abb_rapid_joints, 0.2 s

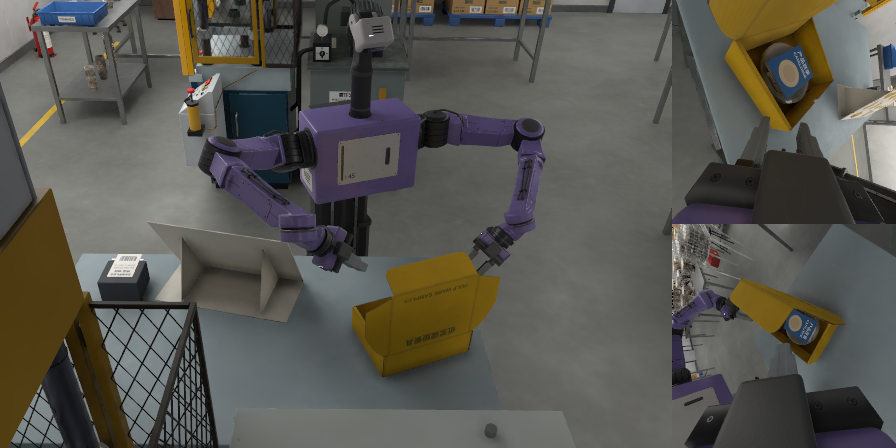R joints 127 51 49 83 2 -82 3, 559 -204 1174, 0 72 -69, 52 -59 -61, 0. L joints 93 70 67 109 -34 -54 -10, 461 176 979, 3 -73 -68, -62 -55 56, 40. Torso joints 824. Base. Camera 1566 -654 2047, -77 30 -56, 35 94 1
T_ROB_R: MoveAbsJ [127.2,51.0,49.3,83.1,2.5,-81.8,2.9], vmax, fine, tool0;
T_ROB_R: g_MoveTo 0.0;
T_ROB_L: MoveAbsJ [93.0,69.6,67.1,109.2,-33.5,-53.7,-9.6], vmax, fine, tool0;
T_ROB_L: g_MoveTo 40.0;
Set_torso [824.4];
Set_base [0.0,0.0,0.0];

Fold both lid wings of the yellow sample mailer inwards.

T_ROB_R: MoveAbsJ [121.1,51.4,52.2,78.1,2.7,-84.1,-15.4], vmax, fine, tool0;
T_ROB_L: MoveAbsJ [91.4,66.9,75.1,100.8,-27.4,-63.5,-24.2], vmax, fine, tool0;
